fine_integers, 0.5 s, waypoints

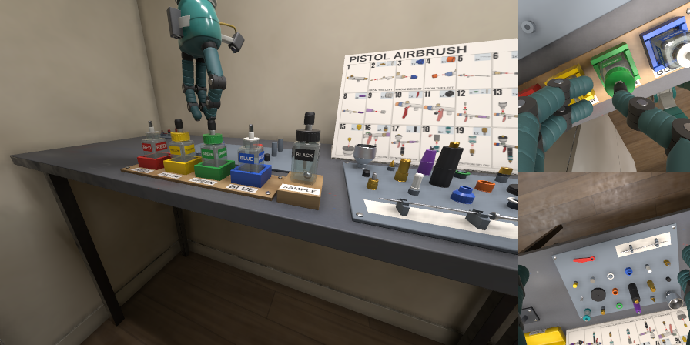R 351 -120 260, 0 0 -100, 0 100 0, 126, tips 0 -75 146, 12 74 147, -12 74 147. L 383 309 119, -1 -1 -100, -28 -96 1, 16, tips 0 16 144, 12 -17 147, -12 -17 146. Base. Head 34 20. Camera 168 51 122, 78 53 -34, 56 -83 0
35085,-12009,25999,0,31405,26,12610,0,-7488,14559,1151,7362,14674,-1151,7362,14674,38291,30937,11869,31026,-4393,-69,1589,0,1606,14366,1152,-1710,14682,-1152,-1676,14646,0,0,0,5993,3530

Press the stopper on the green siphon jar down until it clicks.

35227,-11889,25954,1,31419,5,12610,0,-7487,14560,1152,7360,14675,-1151,7360,14675,38379,31433,9843,31118,-4386,-151,1948,0,1917,14647,1151,-1697,14686,-1152,-1675,14639,10,19,3,5988,3530
